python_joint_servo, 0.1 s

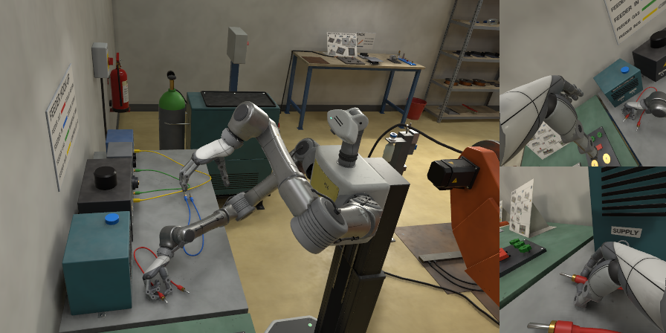R joints 39 13 -33 74 60 -48 21, 708 57 865, -22 65 -73, 93 38 5, 6, tips 17 34 122, 19 66 124, 7 47 80, -11 43 71. L joints 105 64 -57 117 89 -98 77, 579 143 1406, 0 0 -100, -100 0 0, 104, tips 9 10 133, 25 -112 135, 6 -113 135, -11 -113 131. Torso joints 794. Base. Camera 740 1125 2019, -25 -84 -48, -97 23 9
right.servo_j([0.688, 0.229, -0.583, 1.285, 1.054, -0.833, 0.372])
right.gripper.move(0.006)
right.move_thumb(0.017, 0.034, 0.122)
right.move_index(0.019, 0.066, 0.124)
right.move_middle(0.007, 0.047, 0.080)
right.move_ring(-0.011, 0.043, 0.071)
left.servo_j([1.838, 1.117, -0.996, 2.046, 1.545, -1.717, 1.336])
left.gripper.move(0.104)
left.move_thumb(0.009, 0.010, 0.133)
left.move_index(0.025, -0.112, 0.135)
left.move_middle(0.006, -0.113, 0.135)
left.move_ring(-0.011, -0.113, 0.131)
torso.move(0.794)
base.move(0.000, 0.000, 0.000)

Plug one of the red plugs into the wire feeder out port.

right.servo_j([0.687, 0.229, -0.582, 1.282, 1.058, -0.830, 0.367])
right.gripper.move(0.000)
right.move_thumb(0.017, 0.038, 0.123)
right.move_index(0.019, 0.061, 0.124)
left.servo_j([1.838, 1.117, -0.996, 2.045, 1.545, -1.717, 1.335])
